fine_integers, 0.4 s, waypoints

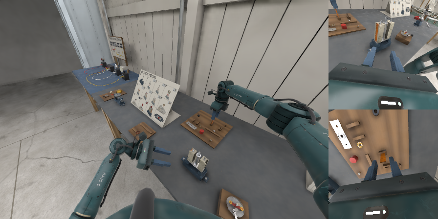R 596 -410 85, 0 -1 -100, 52 -85 1, 34. L 359 -62 94, -17 -93 -34, -98 19 -2, 40. Base. Camera 115 -12 546, 79 -11 -60, -14 -99 0
59620,-41031,8477,30174,8457,-47,3382,35926,-6222,9369,12778,-15817,9277,4017,0,0,0

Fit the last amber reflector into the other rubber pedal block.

59632,-40932,8077,30165,8459,-14,3382,35898,-6185,9388,12774,-15818,9279,4017,-5,0,0
